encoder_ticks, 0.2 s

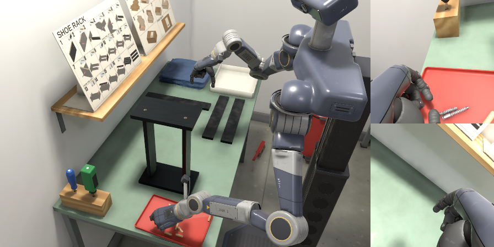R joints 53 55 -60 122 41 -104 39, 446 -207 343, -1 1 -100, 100 0 -1, 55, tips 15 -1 124, 15 94 125, 6 44 74, -10 41 66, -21 39 60. L joints 97 46 -122 89 15 -29 71, 449 312 38, 18 -32 -93, -88 -48 0, 6, tips 18 -32 106, 18 -62 108, 7 -43 74, -10 -40 65, -21 -39 59. Torso joints 710. Base. Camera 153 1005 1093, 23 -75 -62, -96 -30 0
2648,2672,1370,3440,2515,860,2487,55,15,-1,124,15,94,125,6,44,74,-10,41,66,-21,39,60,3149,2568,659,3063,2215,1718,2858,6,18,-32,106,18,-62,108,7,-43,74,-10,-40,65,-21,-39,59,710,0,0,2048

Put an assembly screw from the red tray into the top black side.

2648,2672,1370,3440,2515,860,2487,55,15,-1,124,15,95,125,6,44,74,-10,41,67,-21,39,60,3148,2561,657,3047,2213,1731,2857,6,18,-31,106,17,-63,108,7,-43,74,-10,-40,66,-21,-39,59,710,0,0,2048
